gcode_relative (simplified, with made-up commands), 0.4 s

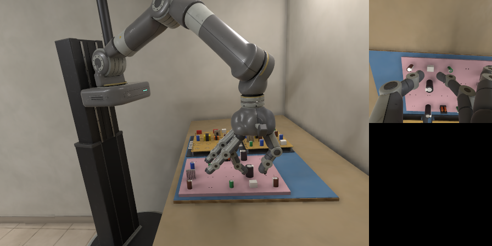R 708 -215 86, -1 0 -100, -95 -30 1, 29, tips 0 -27 176, 30 122 159, 0 25 178, -30 125 157. Base. Camera 780 -785 381, -42 87 -26, 91 40 -10

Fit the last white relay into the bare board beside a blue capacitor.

G91 G1 X-0.1 Y-0.7 Z-2.3 A0.0 B0.0 C0.0 S28.5
